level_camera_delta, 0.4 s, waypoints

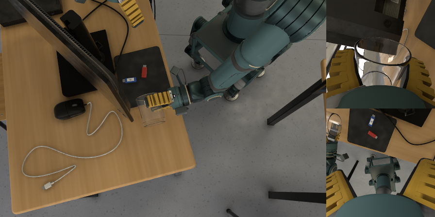R -132 554 449, 0 100 0, -66 0 75, 87. L -73 770 256, -97 12 -23, 8 98 15, 68. Camera 1643, -4 95 30, 100 4 0

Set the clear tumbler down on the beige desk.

R500500500 L513489464554501515490
